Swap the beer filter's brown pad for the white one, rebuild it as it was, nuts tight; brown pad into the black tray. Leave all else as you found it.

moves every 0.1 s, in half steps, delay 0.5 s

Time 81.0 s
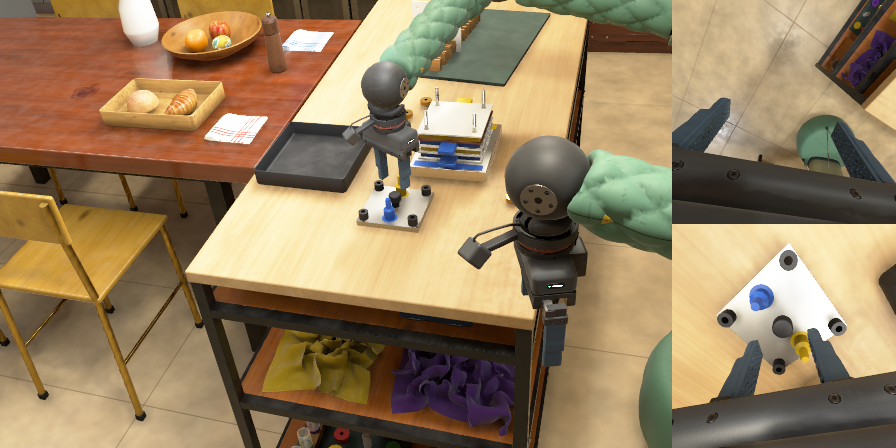C537 R503709570500600500431500572050e577648674 L540668417500600500500500600110e657637372

R566472594499482498500
R567476595499482498500
R567484595501480497500
R567488597502480499500
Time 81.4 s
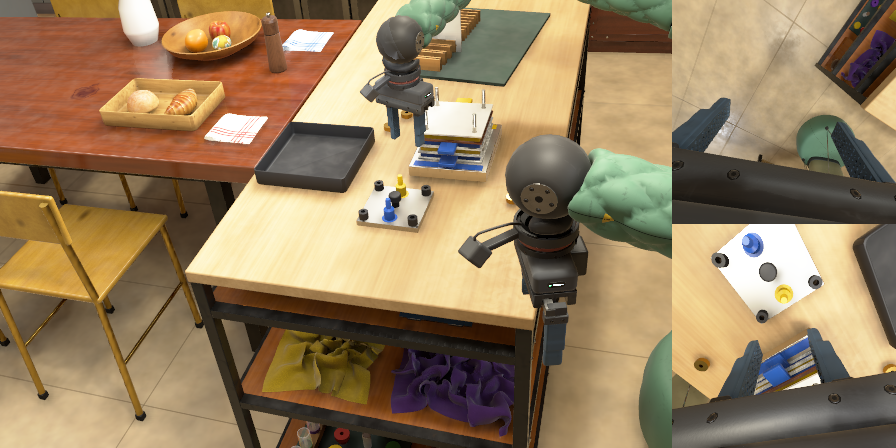C537 R514695587499600500422499562050e588643690 L540668417500600500500500600110e657637372

R564494594500482500500e568518569
R564498594500482500500e572520567
R560504585499484498500e566524559
R549510570499486498500e554522544
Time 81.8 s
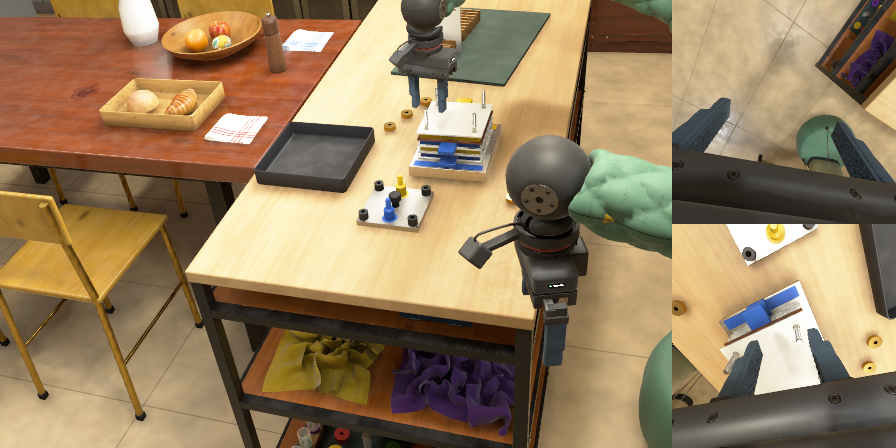C537 R526691604499600500415500552050e599643704 L540668417500600500500500600110e657637372

R535512551502490499500e533520527
R521512530502494499500e517514514
R512510517e505512507
hold
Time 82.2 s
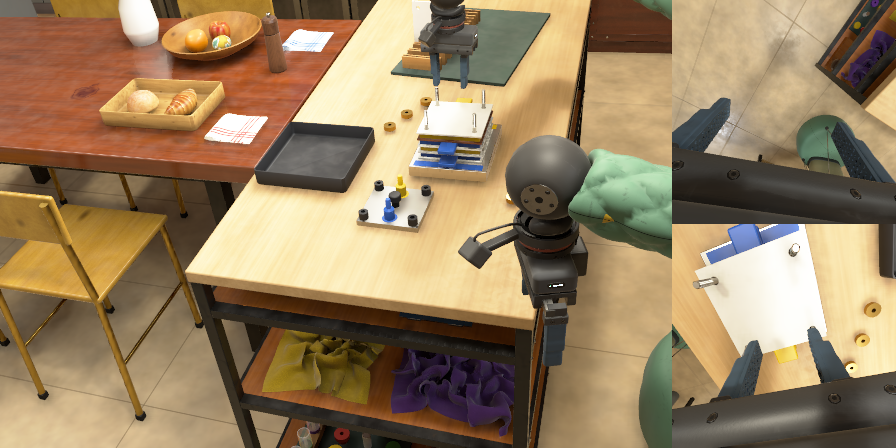C537 R541690625499600500408500539050e620648724 L540668417500600500500500600110e657637372

hold
hold
R503502501
R503512501
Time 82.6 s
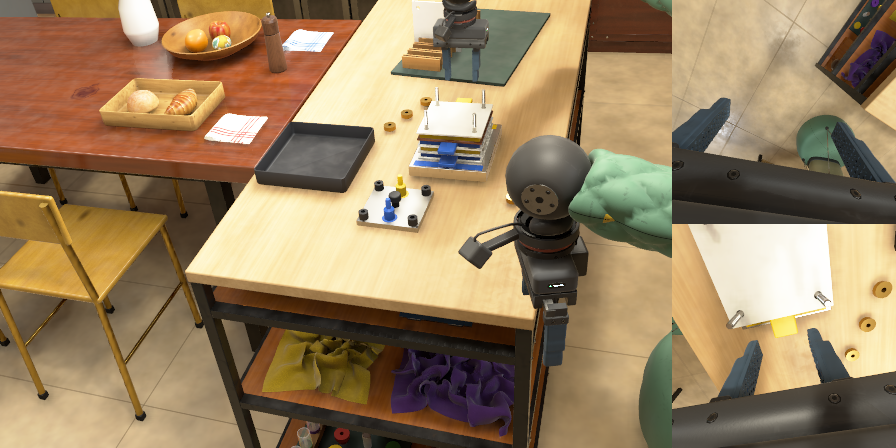C537 R546693633500600500406500534050e626651730 L540668417500600500500500600110e657637372

R502526504
R502536504500498500500
R501544502
R503548501
R503542501
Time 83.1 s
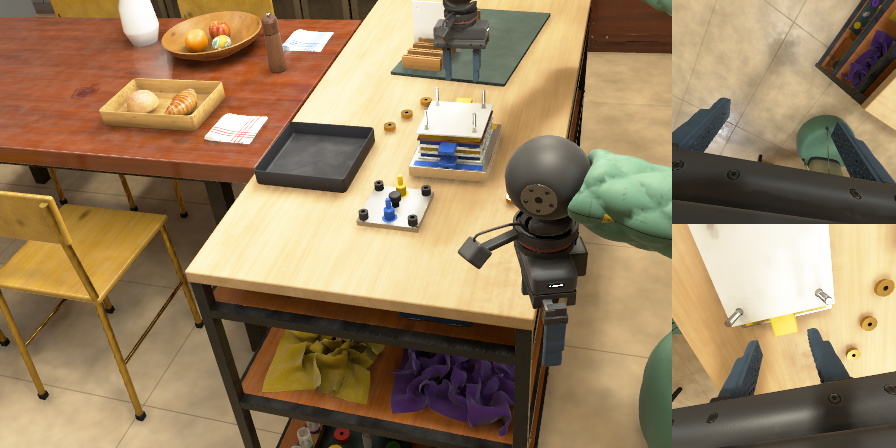C537 R546694633500600500406500534050e626652730 L540668417500600500500500600110e657637372

R503532501e496508500
R503520501
R501510502
hold
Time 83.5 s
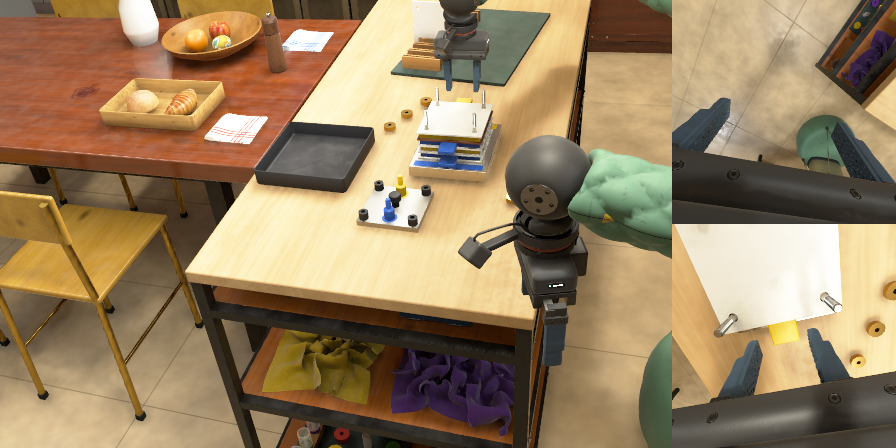C537 R546702633500600500406500533050e626656730 L540668417500600500500500600110e657637372

R503500501
R503498501
hold
R501498502498500501460
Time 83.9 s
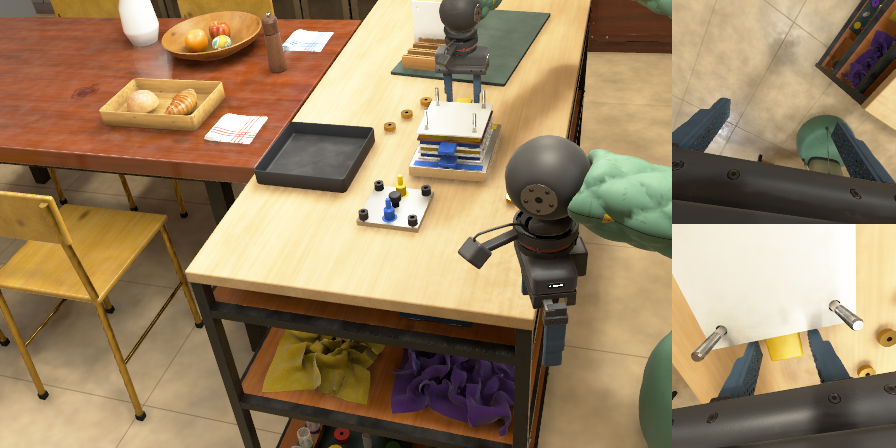C537 R546709633500600500406500533050e626657731 L540668417500600500500500600110e657637372

R503498501498500501460
R503498501500500500460
R501496502500500500460
R501498502500500500490
R503498501500500500490
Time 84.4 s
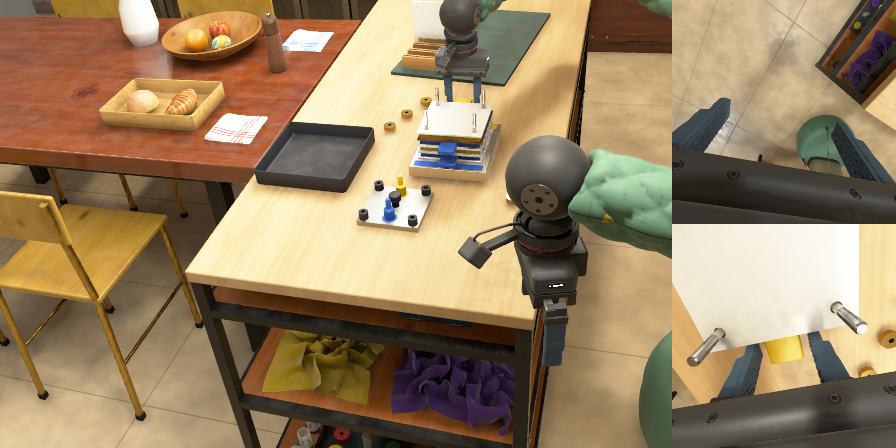C537 R546710633500600500406500533050e626657731 L540668417500600500500500600110e657637372

R503496501500500500490
R503494501
R501490502
R501484502
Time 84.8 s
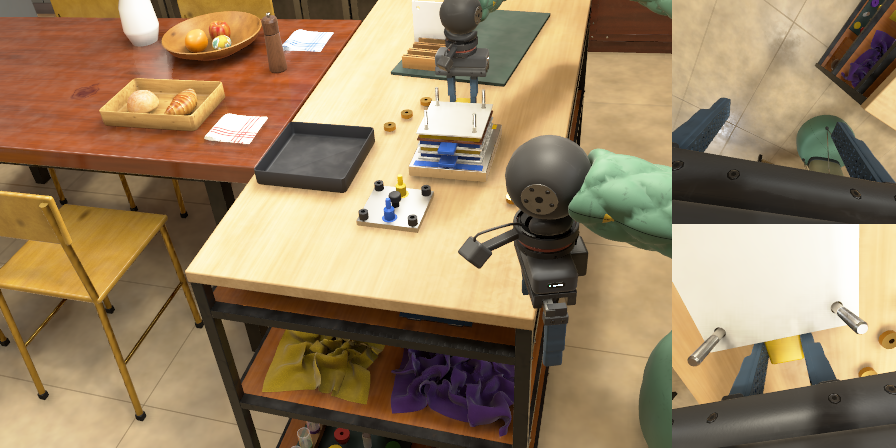C537 R546710633500600500406500533036e626657731 L540668417500600500500500600110e657637372

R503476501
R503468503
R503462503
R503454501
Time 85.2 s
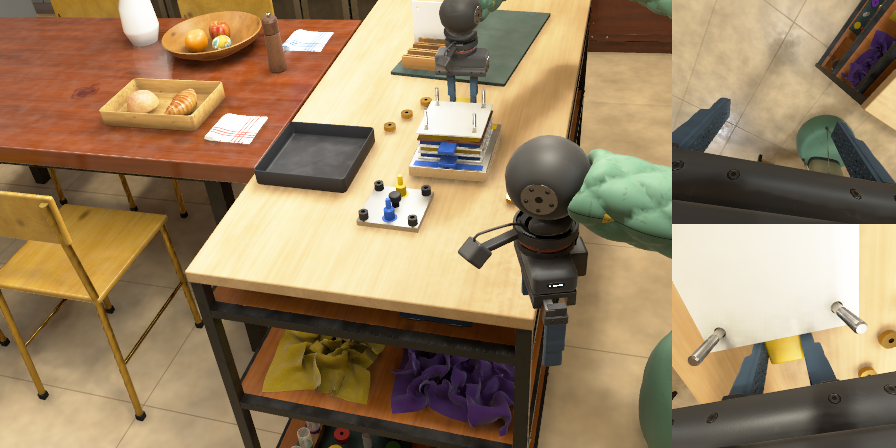C537 R546709633500600500406500533036e626657731 L540668417500600500500500600110e657637372

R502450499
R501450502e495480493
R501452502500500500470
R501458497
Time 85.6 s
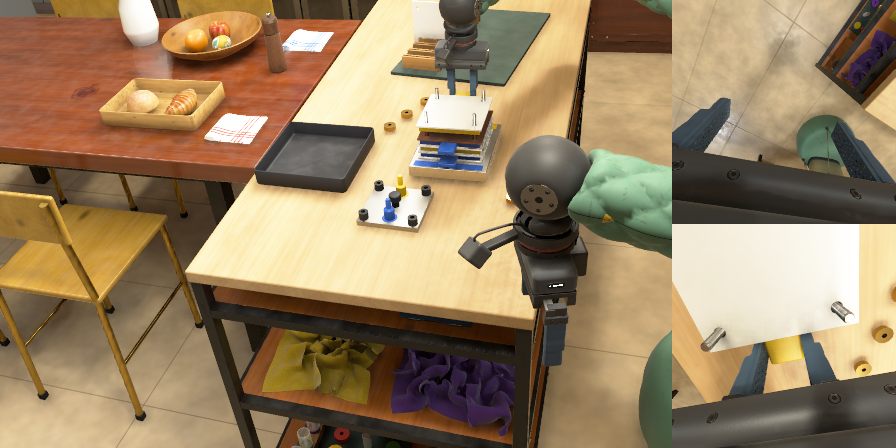C537 R546703633500600500406500533036e626655731 L540668417500600500500500600110e657637372

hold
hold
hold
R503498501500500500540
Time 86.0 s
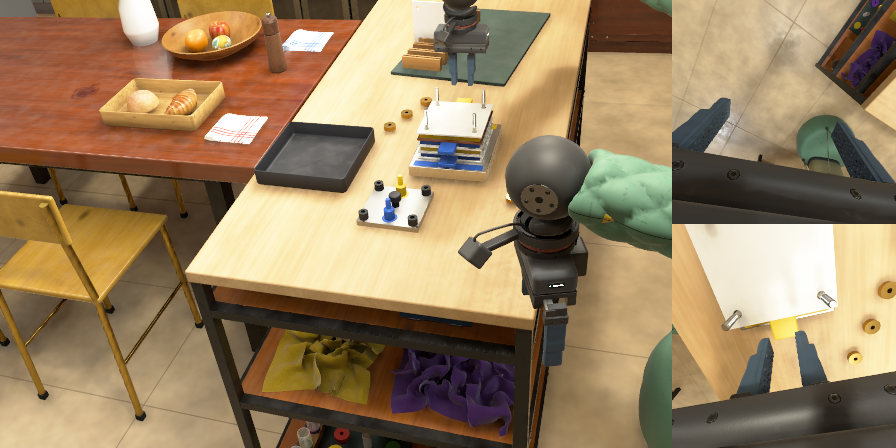C537 R546693633500600500406500533026e627651730 L540668417500600500500500600110e657637372

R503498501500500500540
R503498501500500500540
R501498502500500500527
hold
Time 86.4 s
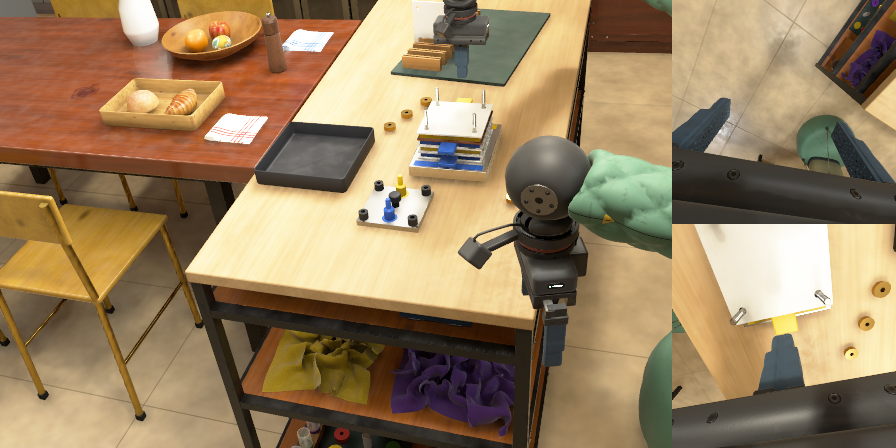C537 R546691632500600500406500533000e626650729 L540668417500600500500500600110e657637372

hold
R503498503
R503502503
R503508503
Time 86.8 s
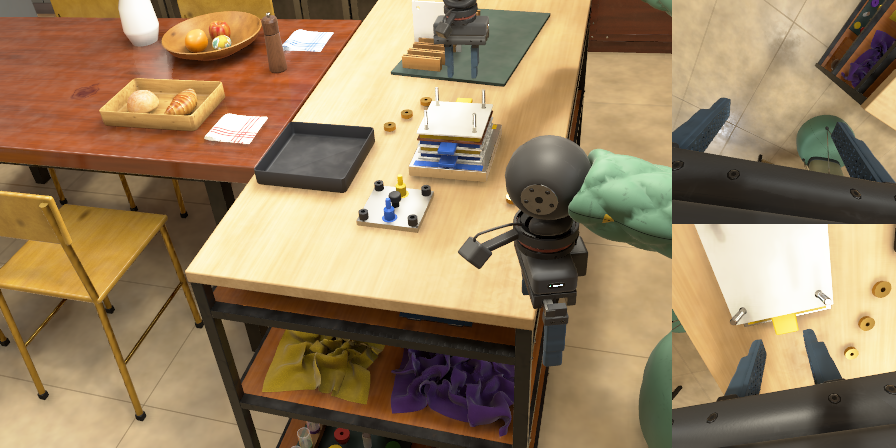C537 R546691632500600500406500533050e626650729 L540668417500600500500500600110e657637372

R503522503
R502538506
R502550506
R502554506
R503552503
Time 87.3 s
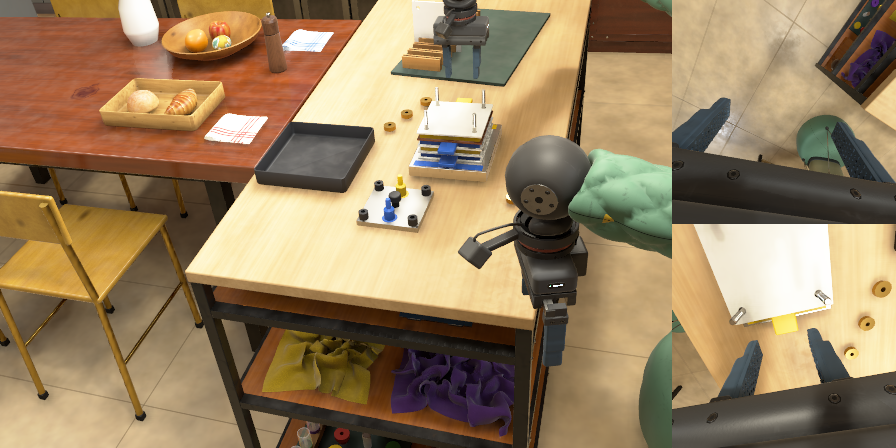C537 R546692632500600500406500533050e626651729 L540668417500600500500500600110e657637372

R503542501e493512499
R503530501
R501516502
R501510502
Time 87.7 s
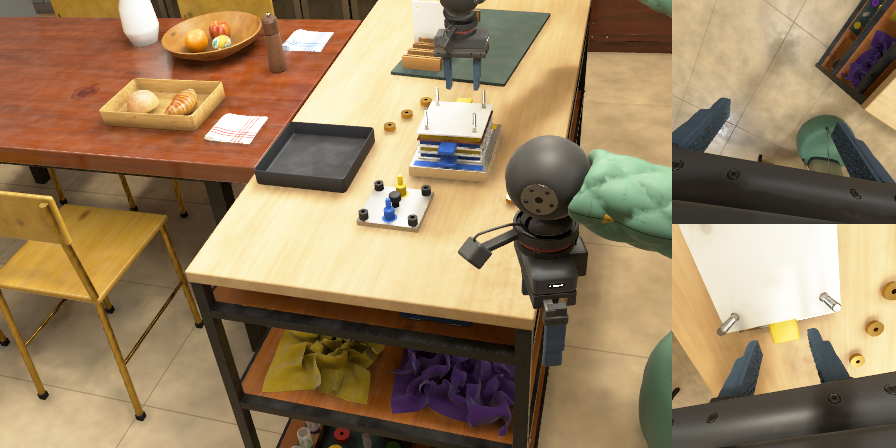C537 R546700633500600500406500533050e626654730 L540668417500600500500500600110e657637372

hold
R503498501
hold
R503496501500502500460
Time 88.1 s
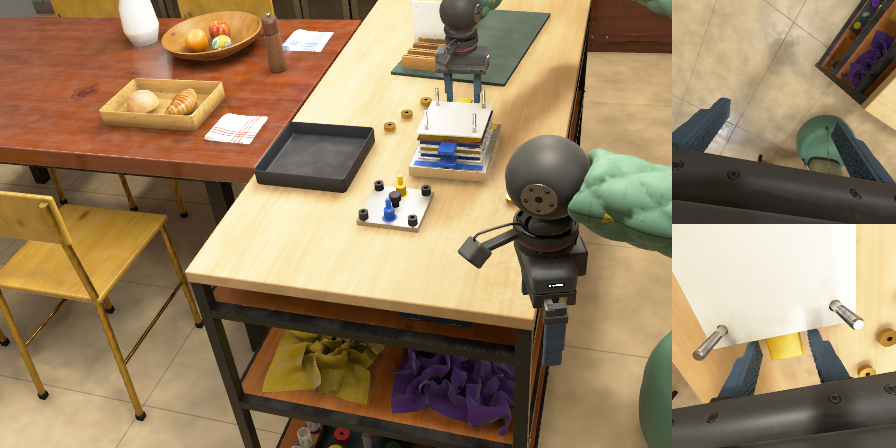C537 R546709633500600500406500533050e626657731 L540668417500600500500500600110e657637372

R501498502500502500460
R501498502501500502460
R503498501499500503460
R503498501498500501490
R503498501500500500490
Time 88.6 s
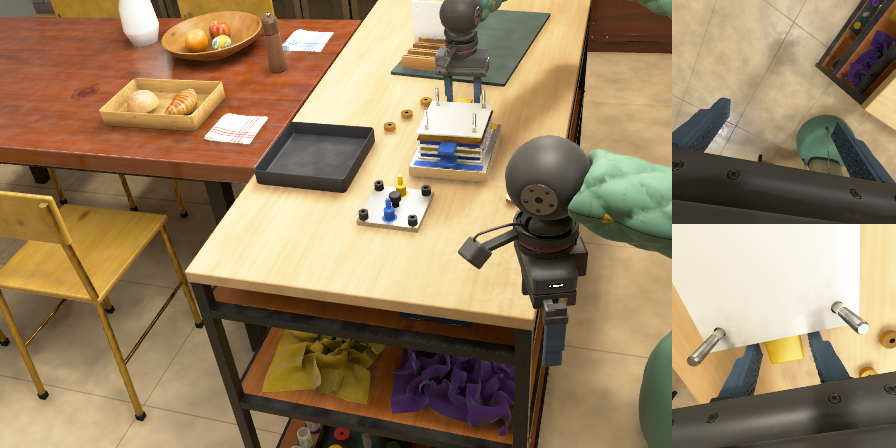C537 R546710633500600500406500534050e626657731 L540668417500600500500500600110e657637372

R501498502500500500490
hold
hold
hold
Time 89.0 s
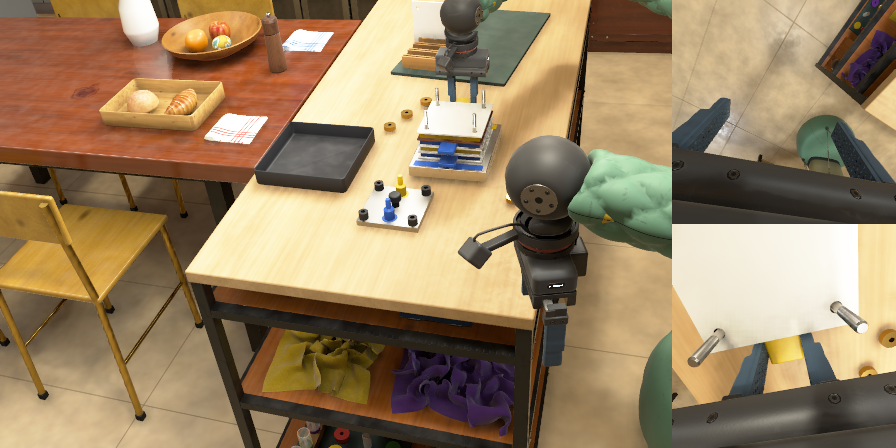C537 R546710633500600500406500534036e626657731 L540668417500600500500500600110e657637372

hold
R503492501
R503486501
R503474501
R503466501
R503460501
R501462502
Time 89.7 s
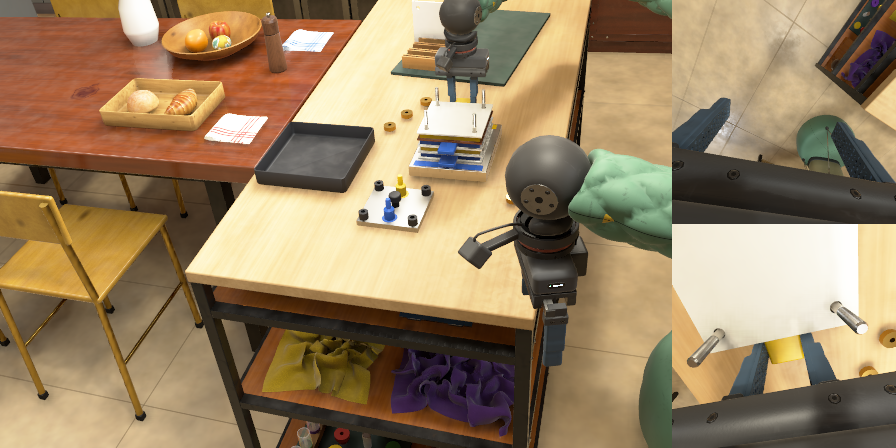C537 R546710633500600500406500534036e626657731 L540668417500600500500500600110e657637372

R501470502
R501482502
R503490501
hold
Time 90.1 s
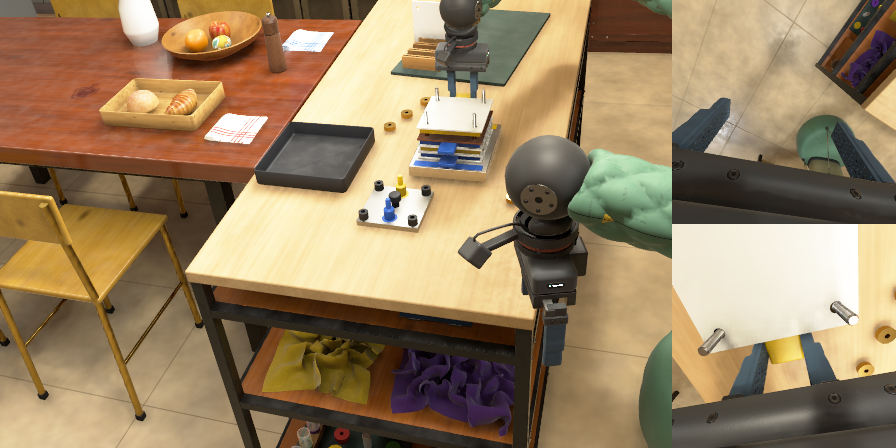C537 R546705633500600500406500534036e626656731 L540668417500600500500500600110e657637372

hold
hold
R501492502
R501488502
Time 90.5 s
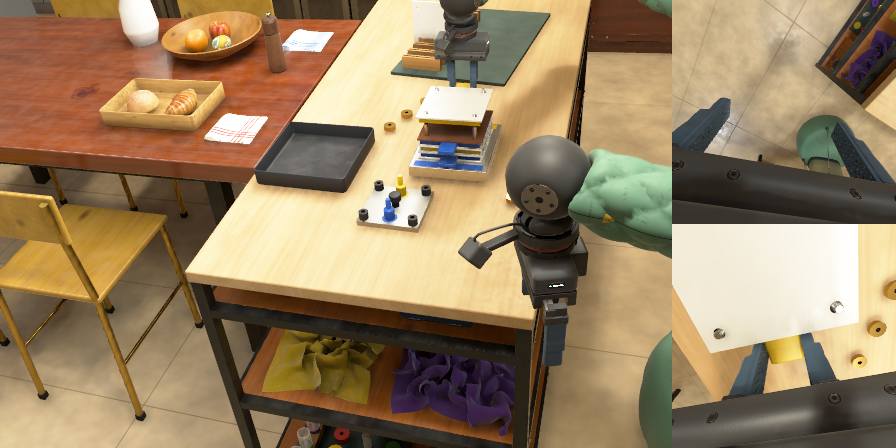C537 R546700633500600500406500534036e626654730 L540668417500600500500500600110e657637372

R501482502e496490495
R503476501
R503468501
R503462501
R502456495
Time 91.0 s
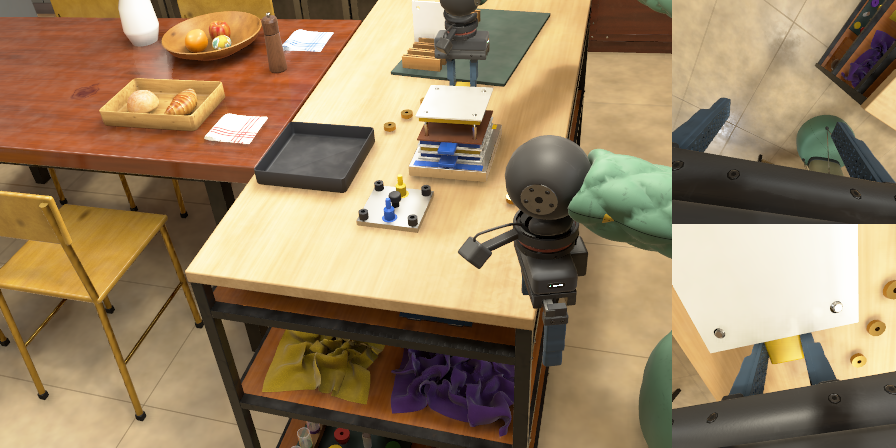C537 R546699633500600500406500534036e626654730 L540668417500600500500500600110e657637372

R502452484
R501462467
R498474455
R498484449e460480467
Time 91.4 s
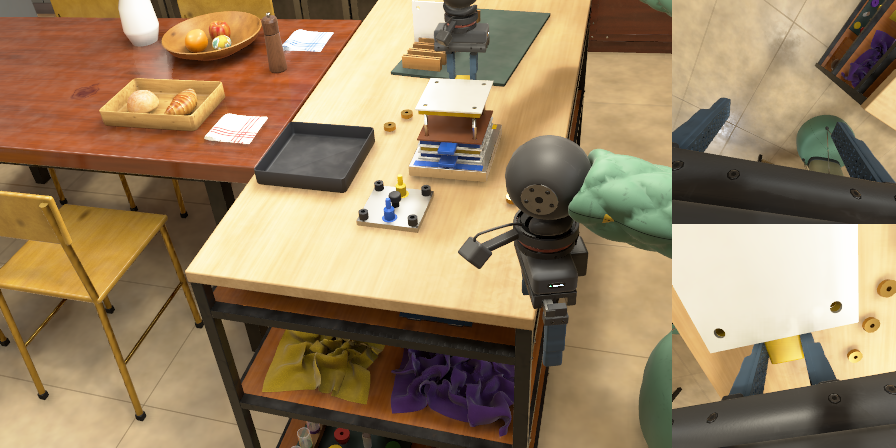C537 R546693633500600500406500534036e626652730 L540668417500600500500500600110e657637372

R499490446e459480465
R500494448
R499498446
R499502446
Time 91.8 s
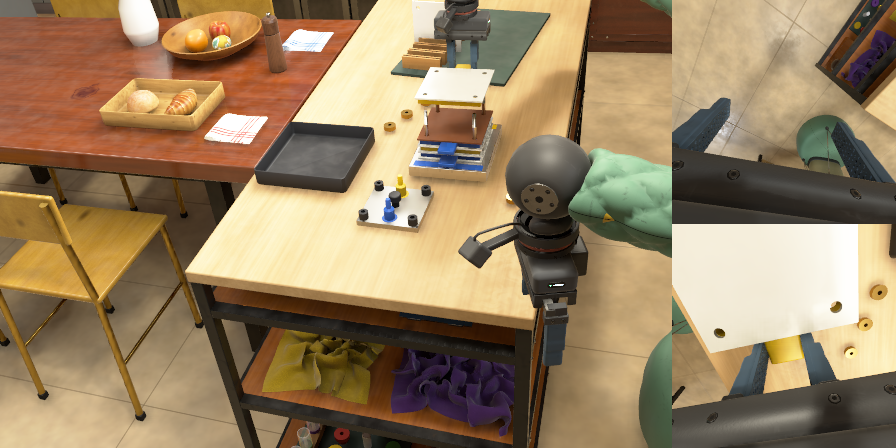C537 R546686627500600501406500534036e622648726 L540668417500600500500500600110e657637372

R500504448
R500504448
R500506448498498501500e461492460
R499508446
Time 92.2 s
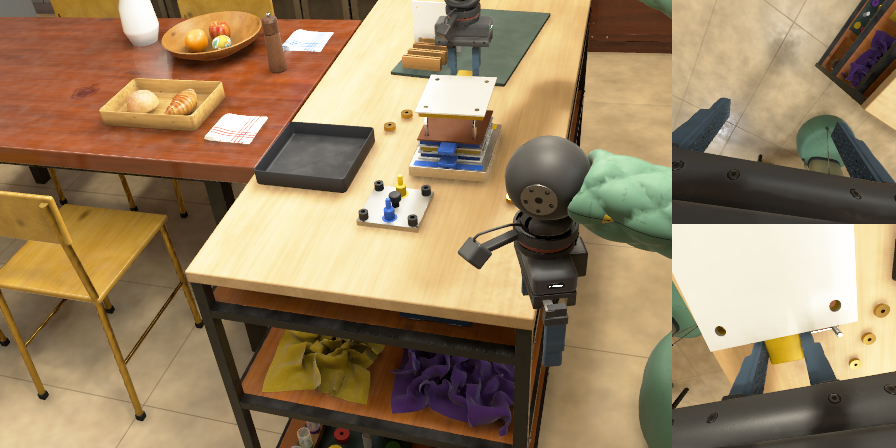C537 R545685616500600501406500534036e616645721 L540668417500600500500500600110e657637372

R499510446
R498512449
R499516451
R499518452
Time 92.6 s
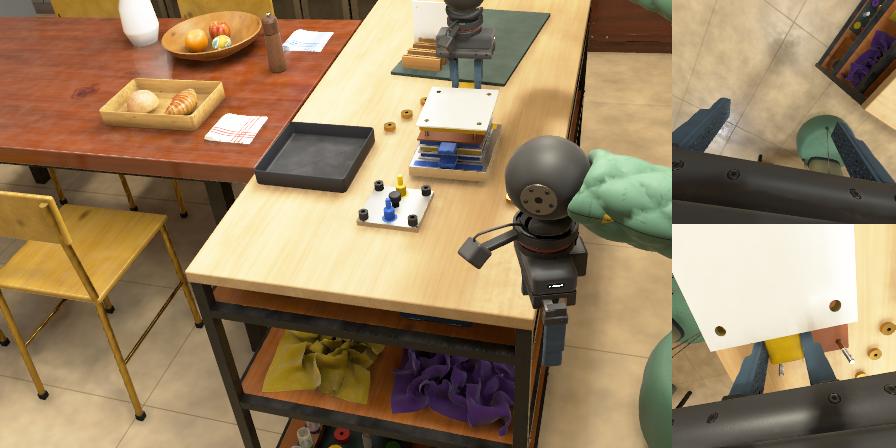C537 R545687605500600501406500534036e609643714 L540668417500600500500500600110e657637372

R499518452e465498458
R499520452e465502458
R501522452e462510457
R499524452e463514459
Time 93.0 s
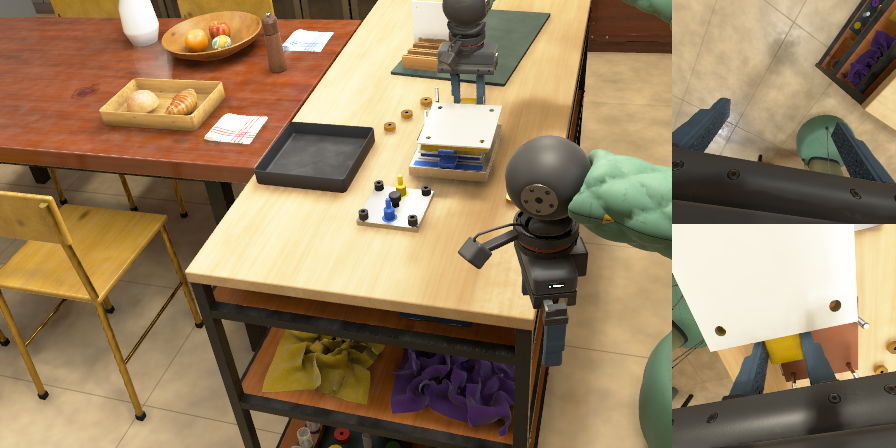C537 R544690592500600501406500533036e600642705 L540668417500600500500500600110e657637372

R498526455e465512458
R500530459e468514459
R501532461
R500534463
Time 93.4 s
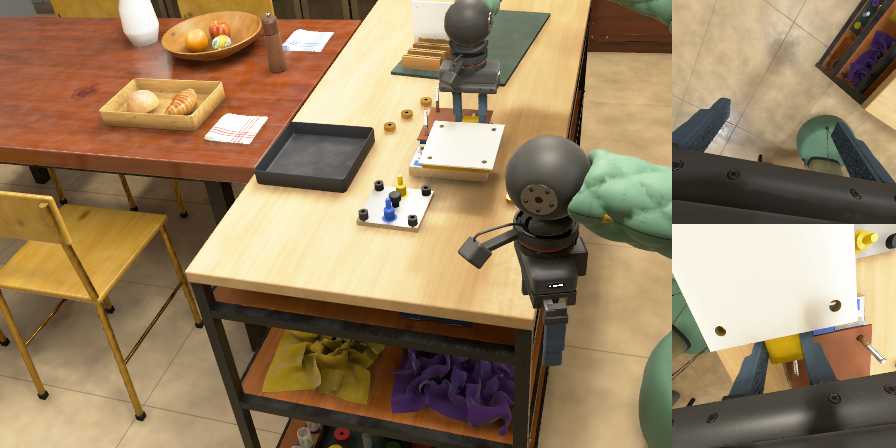C537 R543695581500600501406500533036e594642697 L540668417500600500500500600110e657637372

R500538465
R499540468
R501542471
R501544476
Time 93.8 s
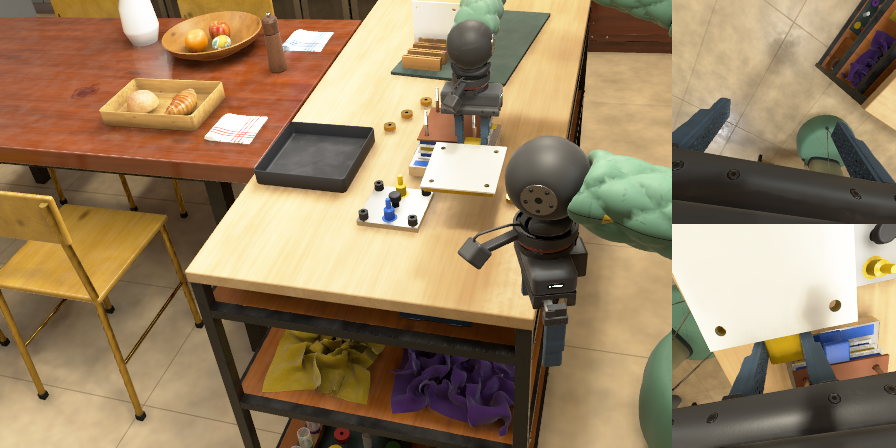C537 R543702572500600500406500533036e588643690 L540668417500600500500500600110e657637372

R500546480
R500548485e481524476
R502550490
R502542495
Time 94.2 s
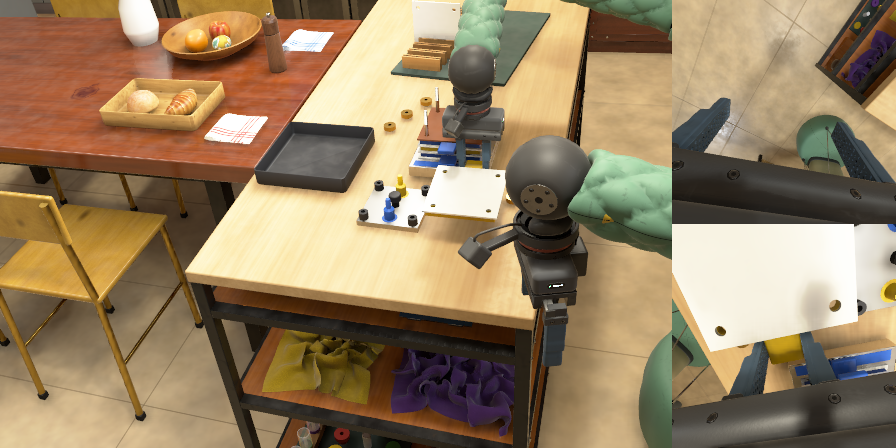C537 R542710565500600500406500533036e584646685 L540668417500600500500500600110e657637372

R503538497
R502528499
R500518500
R502510504
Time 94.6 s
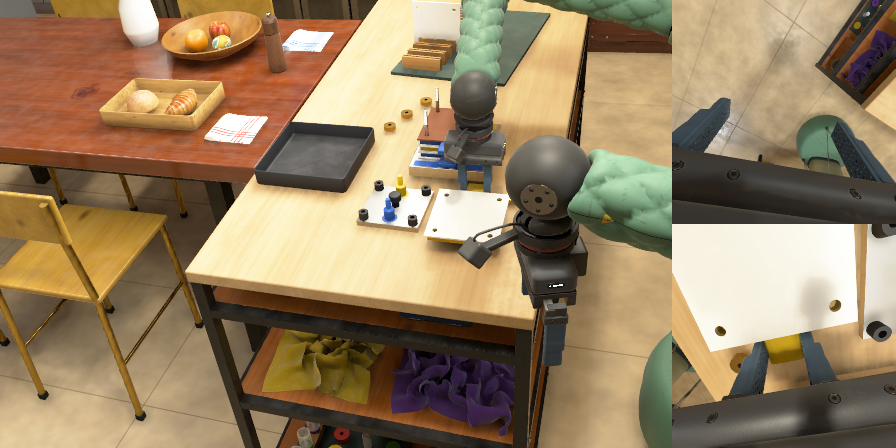C537 R542723561500600501406500533036e580652680 L540668417500600500500500600110e657637372

R502506504
R502504504
hold
hold
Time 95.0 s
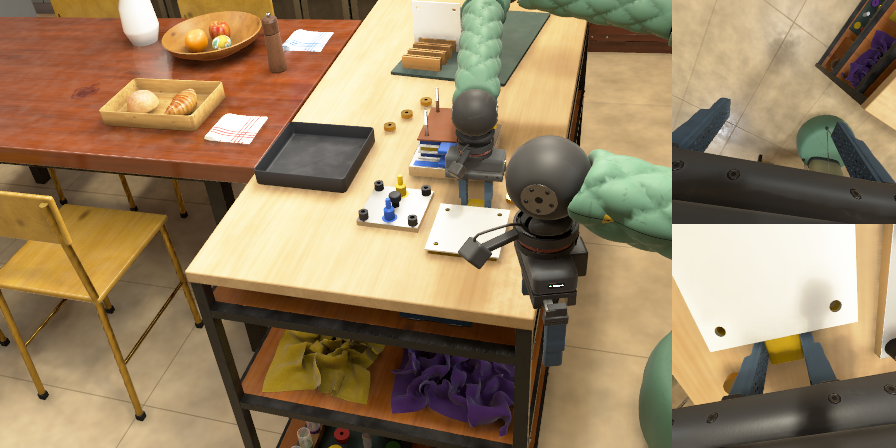C537 R542729560499600498406500533036e579656681 L540668417500600500500500600110e657637372

R501496502498500501500
hold
R503496501
hold
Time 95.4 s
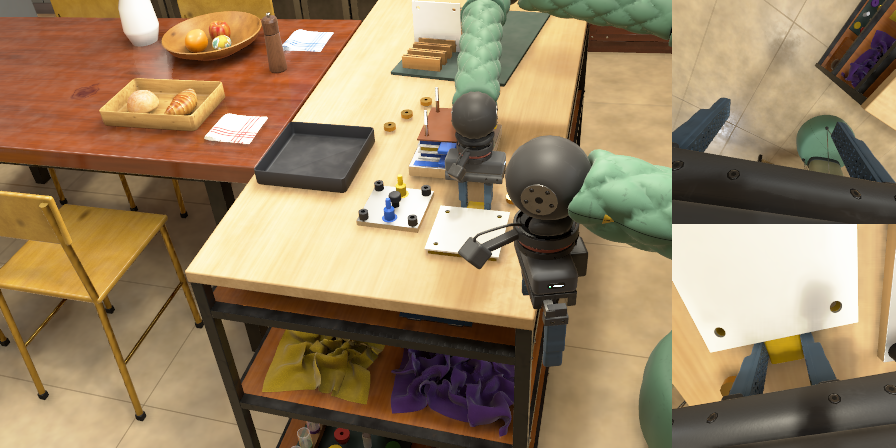C537 R542730560500600498406500533036e579656681 L540668417500600500500500600110e657637372

R503498501500500500515
hold
hold
hold
hold
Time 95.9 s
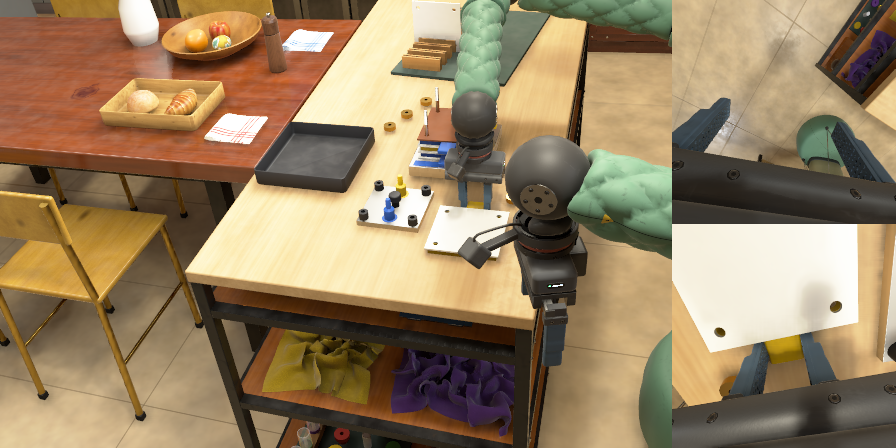C537 R542730560500600498406500533036e579657681 L540668417500600500500500600110e657637372

R503494501502500499500
R503488501504500500500
R502476504
R502460504
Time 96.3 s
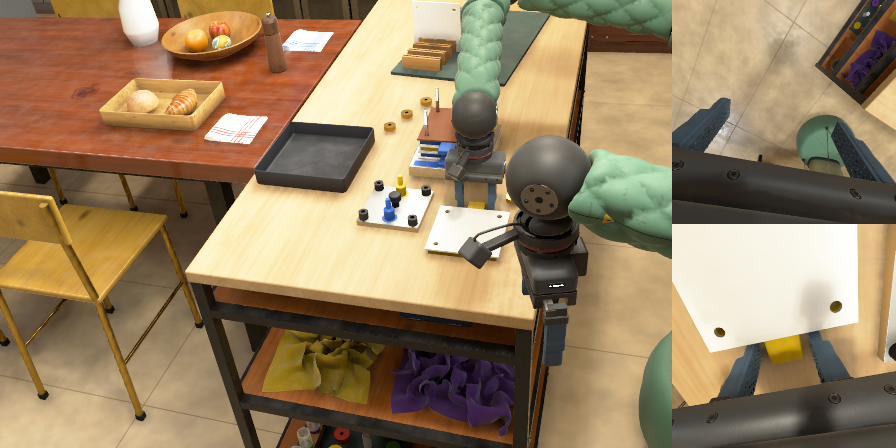C537 R542730560500600498406500533051e579657681 L540668417500600500500500600110e657637372

R503434507
R504412514
R505402526496506502500e521460519
R506406541490512502500
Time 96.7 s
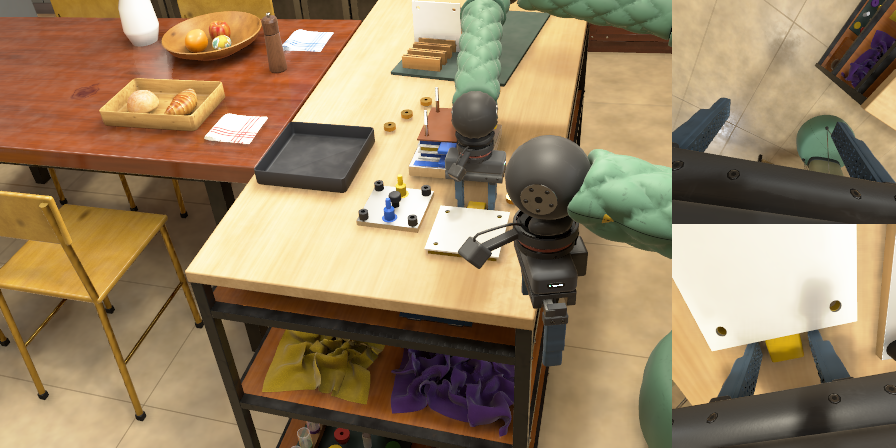C537 R542728560500600500406500533051e579655680 L540668417500600500500500600110e657637372

R508418549480522504500
R506432556468534507500
R507448562461540506500
R507458569458542505500
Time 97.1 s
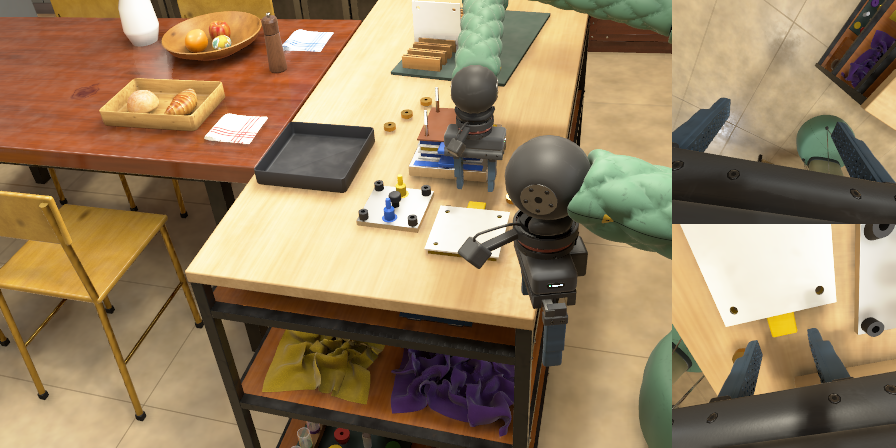C537 R542714562499600500406499534051e581650682 L540668417500600500500500600110e657637372

R508470570457542501500e584542601
R507478573458540498500e589548597
R509484577456538495500e595554590
R509490577456536493500e599558584
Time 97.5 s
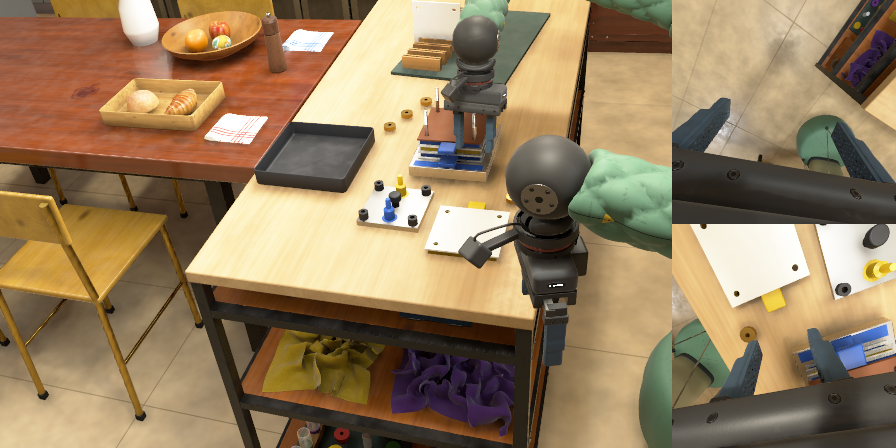C537 R543697574493598480416505554051e596648702 L540668417500600500500500600110e657637372

R508498579452536490500e605558577
R508500579451534488500
R509504577453532485500
R509508577452528484500
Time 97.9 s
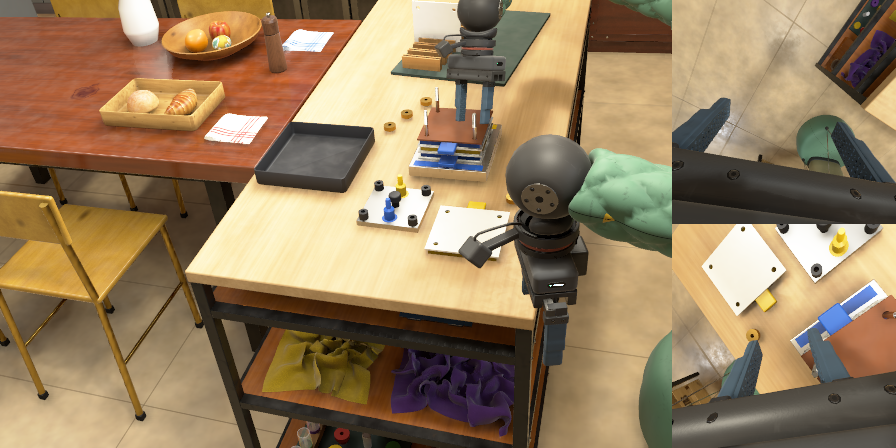C537 R545693589484587454435525572051e616657724 L540668417500600500500500600110e657637372

R506514576452526484500
R507516577450526480500
R508518575451522477500
R506522576449518478500
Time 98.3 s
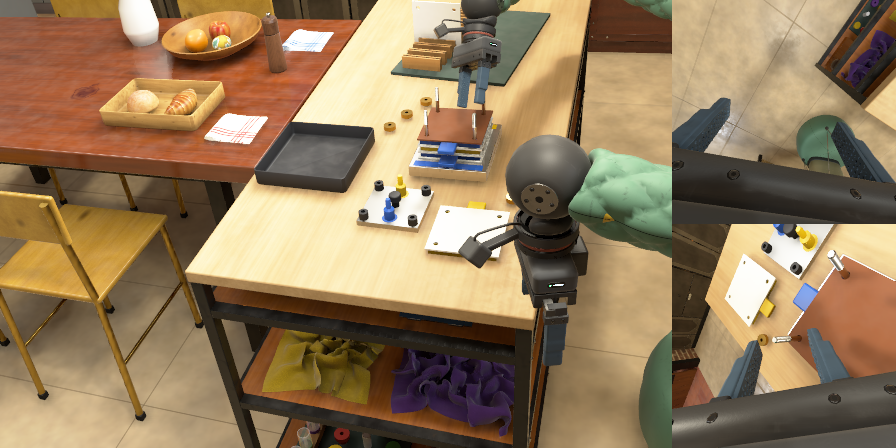C537 R546693606476569432458556572051e640669740 L540668417500600500500500600110e657637372

R506526569451514477500
R506526560454512478500
R502526551459510480500
R501526532468506485500
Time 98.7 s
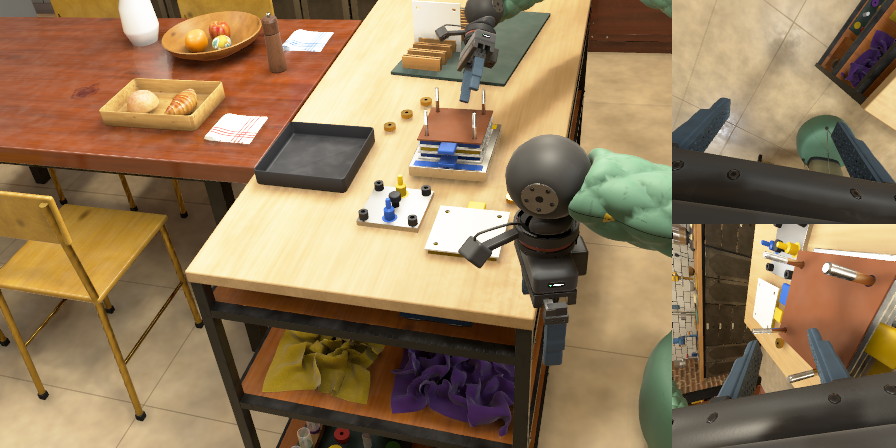C537 R547696622470546416480583552051e662678748 L540668417500600500500500600110e656637372

R499520513478502490500
R498514501486500493500
R500506496494500496500
hold
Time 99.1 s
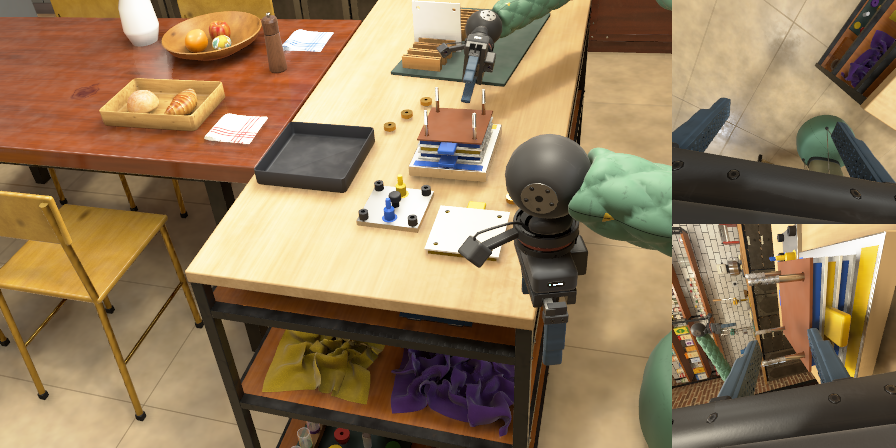C537 R548702634467523409496596526051e673681750 L540668417500600500500500600110e656637372

R502496499500500500500
hold
R502496499500500500480
R500498496
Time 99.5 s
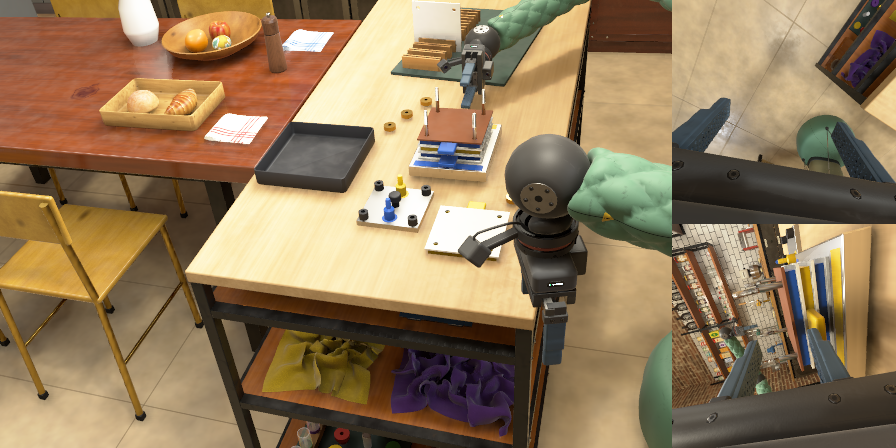C537 R547706637467512407503599512051e675683750 L540668417500600500500500600110e656637372

R498498490
R496498484500502500500
R493498479
R494500476
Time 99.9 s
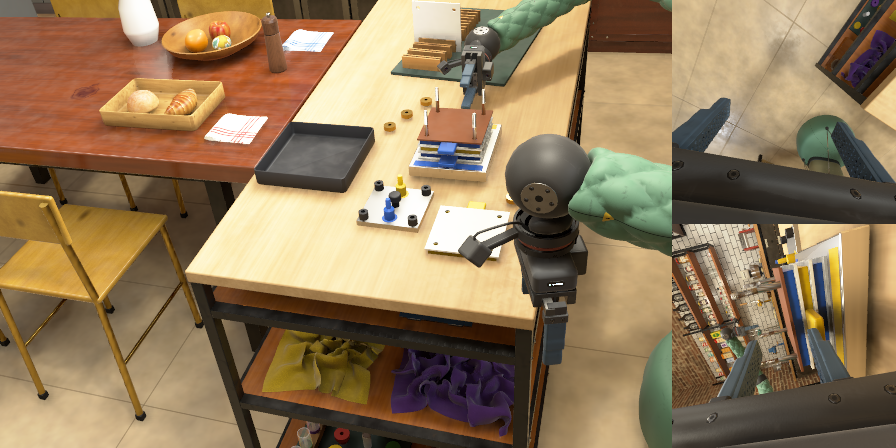C537 R547706637467512407504599511051e675683750 L540668417500600500500500600110e656637372

R494500476
R495500483e474498496
R496500486e479500496
R499498492
